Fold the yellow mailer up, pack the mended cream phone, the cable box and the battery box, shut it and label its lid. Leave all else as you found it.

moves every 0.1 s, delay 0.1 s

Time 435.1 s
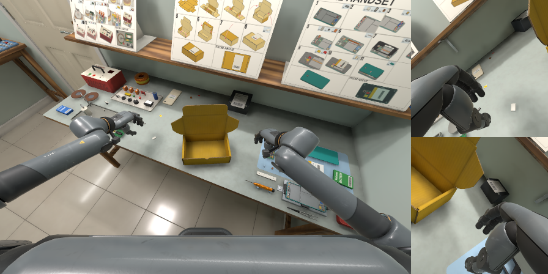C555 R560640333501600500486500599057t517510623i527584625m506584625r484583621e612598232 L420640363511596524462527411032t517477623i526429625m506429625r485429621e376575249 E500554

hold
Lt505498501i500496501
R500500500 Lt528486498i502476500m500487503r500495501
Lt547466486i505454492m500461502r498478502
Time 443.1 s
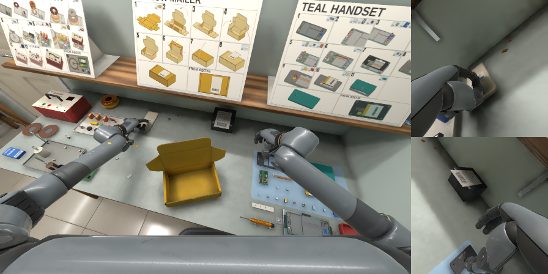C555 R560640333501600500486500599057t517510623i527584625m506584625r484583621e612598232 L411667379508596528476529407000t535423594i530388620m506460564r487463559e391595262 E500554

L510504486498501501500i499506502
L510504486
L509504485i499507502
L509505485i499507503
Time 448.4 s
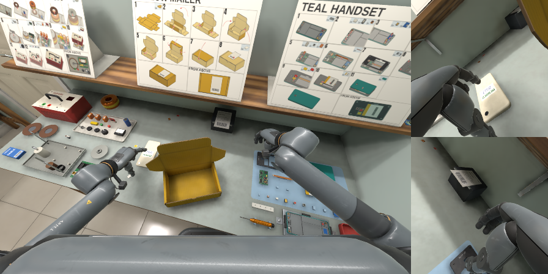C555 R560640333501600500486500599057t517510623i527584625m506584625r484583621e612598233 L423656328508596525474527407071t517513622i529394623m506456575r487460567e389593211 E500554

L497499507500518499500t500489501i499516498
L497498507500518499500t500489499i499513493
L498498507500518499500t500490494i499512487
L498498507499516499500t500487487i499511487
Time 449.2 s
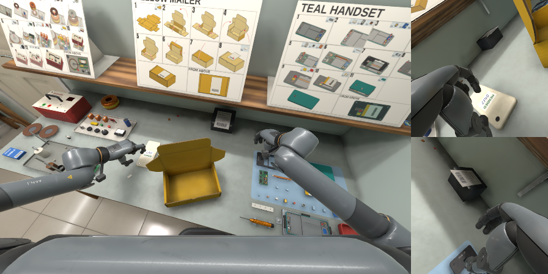C555 R560641333501600500486500599057t517510623i527584625m506584625r484583621e611598232 L422655334520596519433527431026t517484608i526426609m506456575r487460567e372559246 E500554

L498499506499518499500i500502500e504499524
L499498507499518499500t501493499i500507498m500500498r500500498e506499526
L500498508499519499500t500499500i500501500m500500501r500500499e507503524
L499499507499519499500t500494499i499506498m500500498r500500498
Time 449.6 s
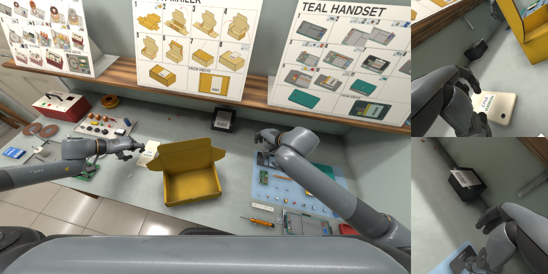C555 R560640333501600501486500599057t517510623i527584625m506584625r484583621e612598232 L422654337525596512417528451019t518479607i526430608m506456574r487460566e374557257 E500554

L498499507499519499500t499501500i500497501m500500501r500500501
L498497508500519500500t500501500
L499498508500518500500
L500497508500518499500
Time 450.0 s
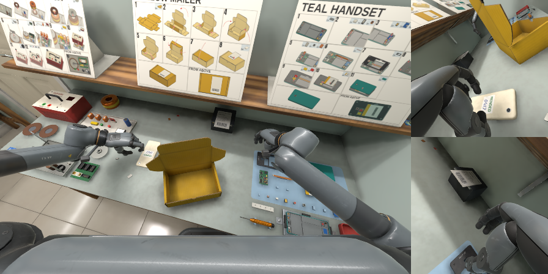C555 R560640333501600500486500599057t517510623i527584625m506584625r484583621e612598232 L421653340528596504407528477019t517479607i526429609m506456575r487460567e378560267 E500554

L500497508499518499500
L499498509499518499500
L499498508500517500500
L499498505500511500500
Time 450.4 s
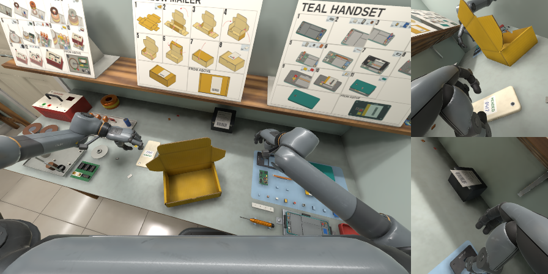C555 R560640333501600500486500599057t517510623i527584625m506584625r484583621e612598232 L421652343530595496405530502020t517479607i526428609m506456575r487460567e384565277 E500554

hold
hold
hold
Li499507502
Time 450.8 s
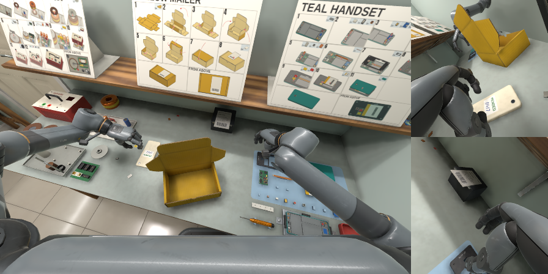C555 R560640333501600500486500599057t517510623i527584625m506584625r484583621e612598233 L420652344529595494405530509020t517479607i526428609m506456575r487460567e387567281 E500554

hold
L501500500i500504503
Li500497503
Li501486504
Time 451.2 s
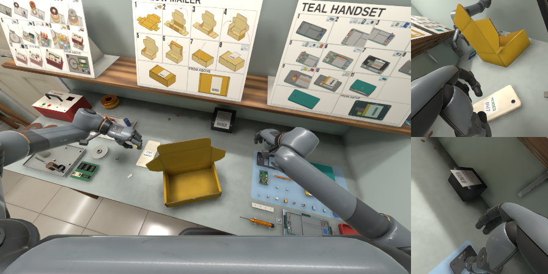C555 R560640333501600500486500599057t517510623i527584625m506584625r484583621e612598232 L420652344529595494405530509018t517479607i526434612m506456575r487460567e387566281 E500554

Li501486503
Li501485502
Li501488502
Li501491502
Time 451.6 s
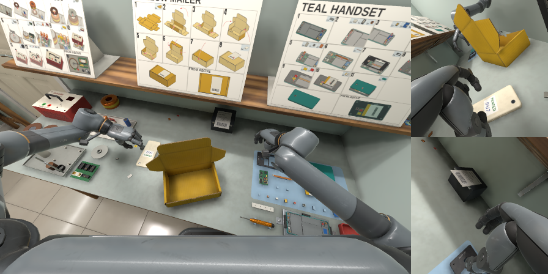C555 R560640333501600500486500599057t517510623i527584625m506584625r484583621e612598232 L420652344529595494405530509026t517479607i527417616m506456575r487460567e387566281 E500554

Li501493502
Li501494501
Li501495501
L500501500i501495501
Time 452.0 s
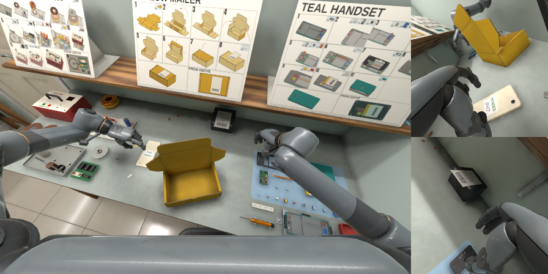C555 R560640333501600500486500599057t517510623i527584625m506584625r484583621e612598232 L420652344529595494405530509031t517480607i528407618m506456575r487460567e387566281 E500554

L503507501i500496501
L506514502i501496501
L507517502i501496501
L506517502i501496501
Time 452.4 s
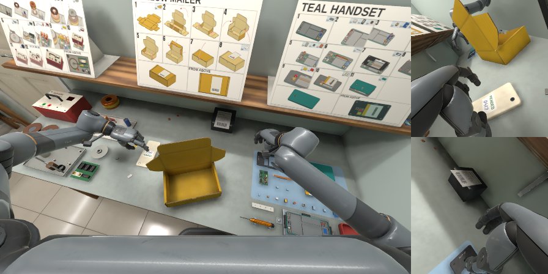C555 R560640333501600500486500599057t517510623i527584625m506584625r484583621e612598232 L422656344529595494405530509034t517479607i528402619m506456575r487460567e388569282 E500554

L506517502i501495500
L506516502i501495500
L504510501i501495500
Li501495500
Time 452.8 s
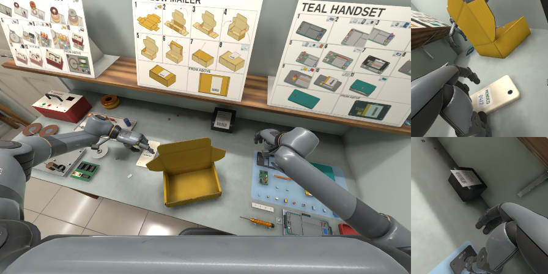C555 R560640333501600500486500599057t517510623i527584625m506584625r484583621e612598232 L425663345529595494405530508037t517479607i529395620m506456575r487460567e392575284 E500554

Li501495499
Li501495499
L500499501i501495499
L499497503
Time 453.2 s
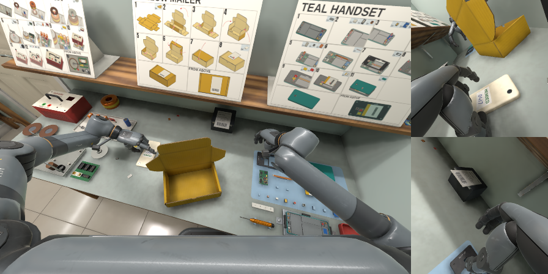C555 R560640333501600500486500599057t517510623i527584625m506584625r484583621e612598232 L425663345529595494405530508040t517479607i530389619m506456575r487460567e393575284 E500554

L498495504501501500500i501496499
L498496503i501496499
Li501496498
Li501496498
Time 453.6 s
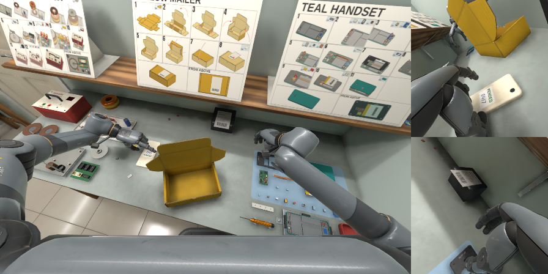C555 R560640333501600500486500599057t517510623i527584625m506584625r484583621e612598232 L424662347529596495405530510043t517479607i530383618m506456575r487460567e393575285 E500554

Li501496498
hold
Li500498499
Li500498499
Li500498499
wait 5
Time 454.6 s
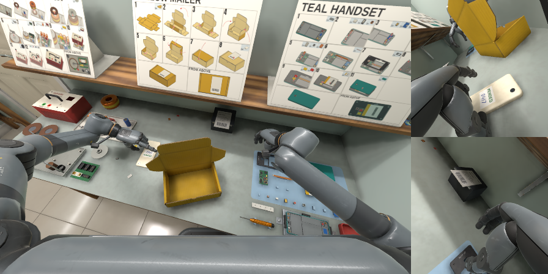C555 R560640333501600500486500599057t517510623i527584625m506584625r484583621e612598232 L424662347529596495405530510046t517480607i531376614m506456575r487460567e393575285 E500554

hold
L501501500501500507500
L501503500502499512500
L501507499502499511500
L501511499502500509500
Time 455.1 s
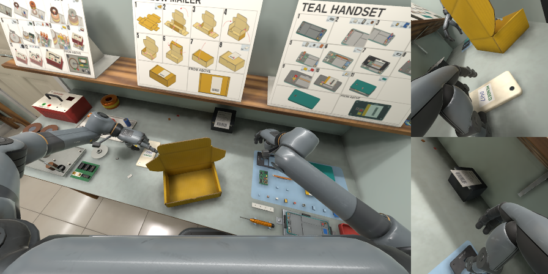C555 R560640333501600500486500599057t517510623i527584625m506584625r484583621e612598232 L424663347518598497402518509046t517480607i531376614m506456575r487460567e391571284 E500554

L500507500
L500502500
hold
hold
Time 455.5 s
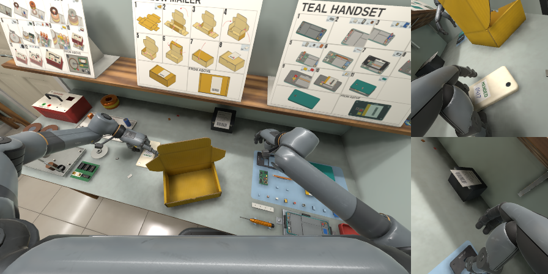C555 R560640333501600500486500599057t517510623i527584625m506584625r484583621e612598232 L424665347512599498401513509046t517480607i531376614m506456575r487460567e391570284 E500554

hold
L500501500
hold
L500502500
hold
L501501500
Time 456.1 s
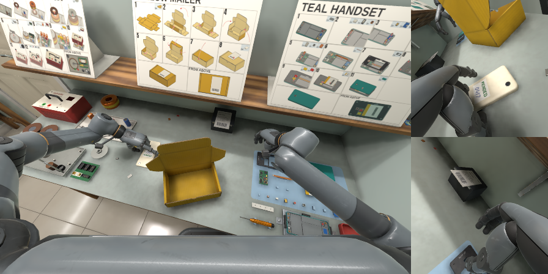C555 R560640333501600500486500599057t517510623i527584625m506584625r484583621e612598232 L424666347512599498401513509046t517480607i531376614m506456575r487460567e391571284 E500554

L501501500
L500501500
hold
hold
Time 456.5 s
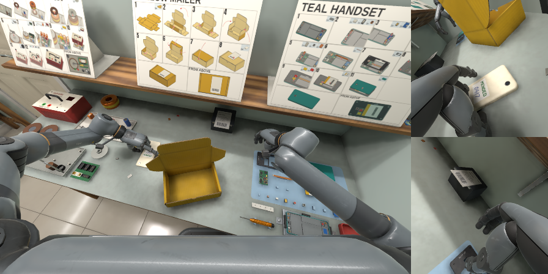C555 R560640333501600500486500599057t517510623i527584625m506584625r484583621e612598232 L424667347512599498401513509046t517480607i531376614m506456575r487460567e391571285 E500554

hold
L500501500
hold
L500502500
hold
L500502499
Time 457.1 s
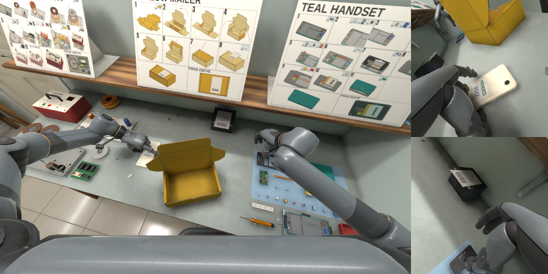C555 R560640333501600501486500599057t517510623i527584625m506584625r484583621e611598233 L424667347512599498401513509046t518479607i531376614m506456575r487460567e391572285 E500554

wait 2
Li499507504
Li498516508
L500502500i498516507
Li498517506
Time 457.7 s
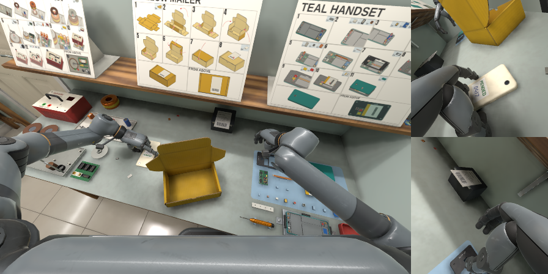C555 R560640333501600500486500599057t517510623i527584625m506584625r484583621e611598233 L424667347512599498401512509041t517479607i530386620m506456575r487460567e391572285 E500554

Li498517505
Li498517504
L498503500500500501500i498517504
Li498517503
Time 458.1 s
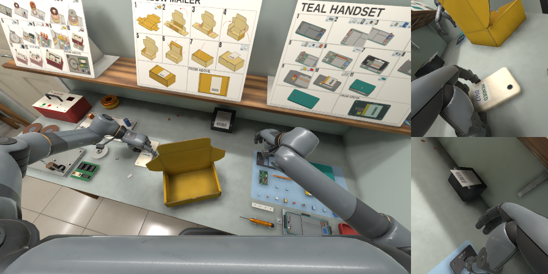C555 R560640333501600501486500599057t517510623i527584625m506584625r484583621e611598233 L424667347513599498401514510037t518479607i529396623m506456575r487460567e391572285 E500554

Li498517503
Li499517503
Li498517502
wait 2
L496504500500500501500
L496503500500500499500
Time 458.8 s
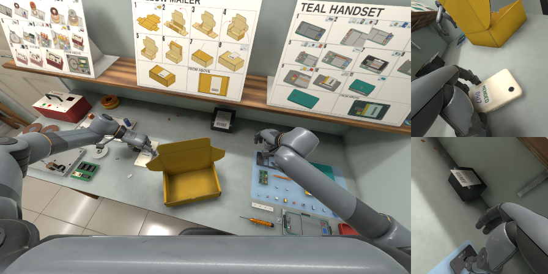C555 R560640333501600501486500599057t517510623i527584625m506584625r484583621e611598233 L425666347514599497401514510036t517481607i529400624m506456575r487460567e391572285 E500554

Lt500498500i498513502
Lt501497500
hold
Lt501496500
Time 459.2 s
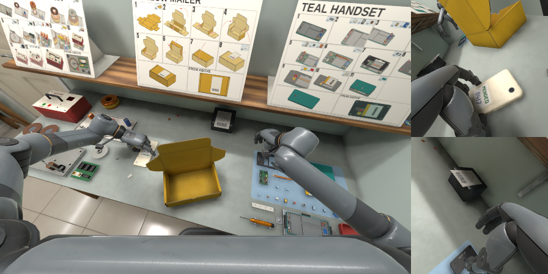C555 R560640333501600501486500599057t517510623i527584625m506584625r484583621e611598233 L424666347516599497402516510036t517482607i528402624m506456575r487460567e392573285 E500554

hold
hold
Lt500498500i498517501
hold
hold
hold
Lt501497500
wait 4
L499499500
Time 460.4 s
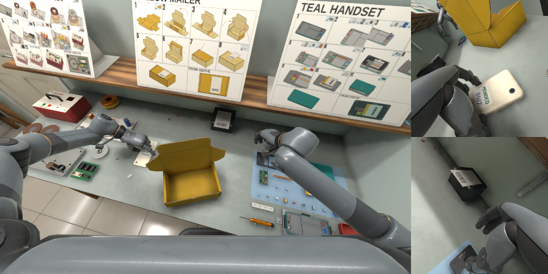C555 R560640333501600501486500599057t517510623i527584625m506584625r484583621e611598233 L424666347516599497402516510036t517483608i528403624m506456575r487460567e392573285 E500554

L498497500
L498493500
L499489500
L501491500
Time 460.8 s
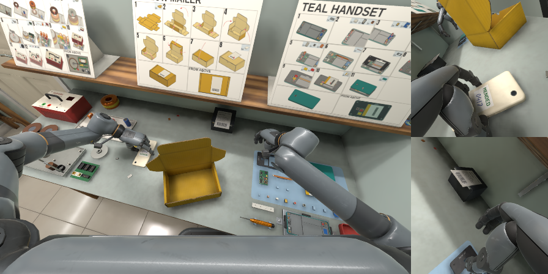C555 R560640333501600500486500599057t517510623i527584625m506584625r484583621e612598232 L424664346515599497402515510037t517484609i528405624m506456575r487460567e391571284 E500554

L501495500
hold
hold
L499486499
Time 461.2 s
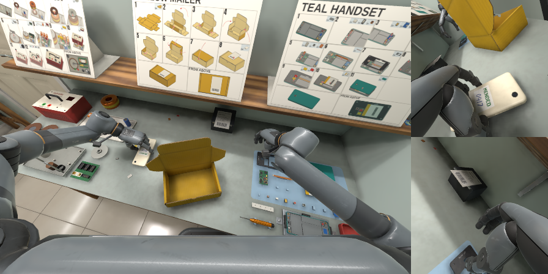C555 R560640333501600500486500599057t517510623i527584625m506584625r484583621e612598232 L424662347515599498402515510037t517484610i528406624m506456575r487460567e390569284 E500554

L500471499
L500465501500498500500
L501468502500496500500
L502474504500491500500
